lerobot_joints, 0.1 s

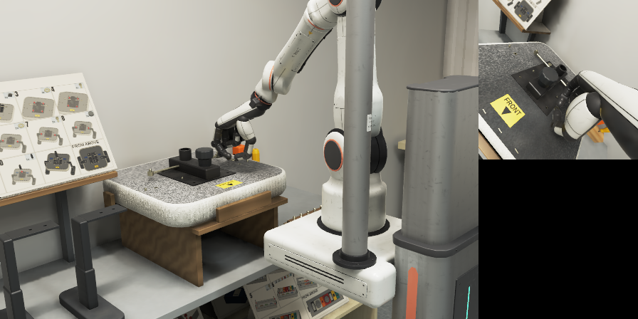R joints 17 -4 132 43 32 -85, 535 -41 288, 3 1 -100, 95 31 4, 1, tips 24 51 155, 26 82 157, 9 64 92, -15 60 82, -31 59 75. Torso joints 542. Base. Camera -693 1026 748, 72 -64 -27, -67 -74 -3
{"j1.pos": 16.9, "j2.pos": -4.0, "j3.pos": 132.3, "j4.pos": 43.0, "j5.pos": 31.9, "j6.pos": -84.7, "grip.pos": 1, "thumb_x.pos": 24.5, "thumb_y.pos": 50.6, "thumb_z.pos": 155.1, "index_x.pos": 25.8, "index_y.pos": 81.9, "index_z.pos": 156.9, "middle_x.pos": 9.3, "middle_y.pos": 63.5, "middle_z.pos": 91.7, "ring_x.pos": -14.6, "ring_y.pos": 59.9, "ring_z.pos": 82.3, "little_x.pos": -31.1, "little_y.pos": 58.7, "little_z.pos": 74.8, "t1.pos": 541.7, "forward.pos": 0.0, "left.pos": 0.0, "turn_left.pos": 0.0}

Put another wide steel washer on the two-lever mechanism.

{"j1.pos": 14.4, "j2.pos": -4.5, "j3.pos": 132.5, "j4.pos": 43.5, "j5.pos": 30.4, "j6.pos": -82.2, "grip.pos": 0, "thumb_x.pos": 24.3, "thumb_y.pos": 54.6, "thumb_z.pos": 153.6, "index_x.pos": 25.8, "index_y.pos": 78.3, "index_z.pos": 155.6, "middle_x.pos": 9.3, "middle_y.pos": 63.6, "middle_z.pos": 91.6, "ring_x.pos": -14.8, "ring_y.pos": 60.1, "ring_z.pos": 81.9, "little_x.pos": -30.6, "little_y.pos": 58.7, "little_z.pos": 74.8, "t1.pos": 541.7, "forward.pos": 0.1, "left.pos": -0.1, "turn_left.pos": 0.0}
